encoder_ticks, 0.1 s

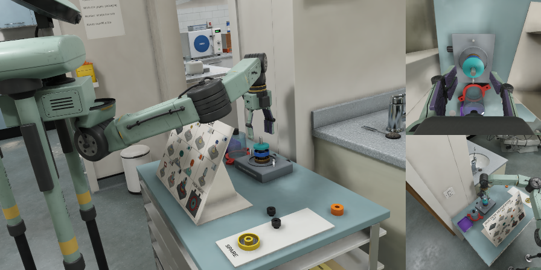R joints 33 105 -85 89 -75 95 -50, 761 118 156, 0 0 -100, -96 -29 0, 69. Torso joints 607. Base. Camera 382 -971 547, 14 94 -32, 97 -19 -12
2427,3243,1078,3057,1193,3128,1477,69,607,0,0,2048

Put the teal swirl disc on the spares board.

2430,3225,1060,3072,1176,3108,1483,69,607,0,0,2048
